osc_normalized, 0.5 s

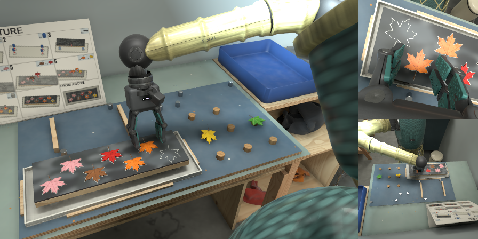R 605 11 96, -32 2 -95, 6 100 0, 60. Camera 26 230 649, 69 -37 -62, -44 -89 4

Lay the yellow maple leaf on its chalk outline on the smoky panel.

[-0.022, -0.574, -0.012, 0.167, -0.276, -0.138, -0.07]
